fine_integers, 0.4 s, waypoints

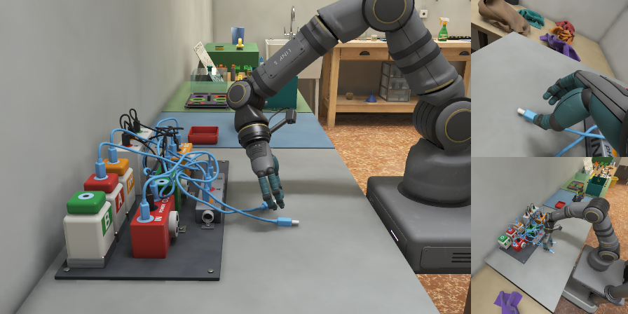R 396 82 57, -37 6 -93, 17 98 0, 29, tips 13 19 105, 18 60 106, 3 60 105. Base. Camera 476 863 415, 0 -94 -33, -100 0 0
39624,8227,5680,-2403,-27456,-438,2895,1257,1857,10459,1771,6000,10553,309,6025,10534,0,0,0

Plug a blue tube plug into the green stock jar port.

39616,8118,1496,-1283,-27894,-131,2887,1268,1896,10456,1769,5964,10551,311,5981,10531,5,2,0
